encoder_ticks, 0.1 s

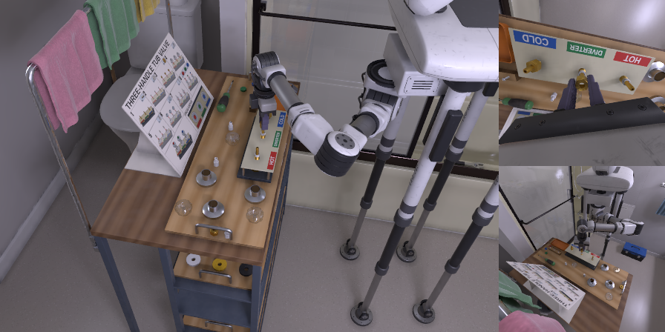R joints -63 100 75 129 72 95 100, 594 -21 129, 0 -1 -100, -21 98 -1, 21. Torso joints 596. Camera 663 1103 1096, -2 -69 -72, -100 1 2
1329,3183,2897,3517,2871,3130,3186,21,596

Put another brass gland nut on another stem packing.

1329,3175,2915,3524,2888,3121,3184,16,596
